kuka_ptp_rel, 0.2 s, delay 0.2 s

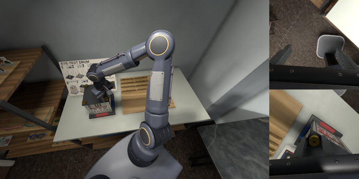R joints 16 28 37 108 -40 63 -144, 420 -156 1044, 0 0 -100, -12 99 0, 35. L joints 4 9 -1 90 -20 79 -2, 423 331 1174, 0 0 -100, 0 -100 0, 110. Torso joints 593. Base. Head -42 52. Camera 28 -50 1600, 46 -41 -79, -67 -74 0

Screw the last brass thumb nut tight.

R: PTP_REL {A1 0.14, A2 0.15, A3 0.10, A4 -0.07, A5 -0.18, A6 0.07, A7 -1.50}
R: GRIP(14.4)
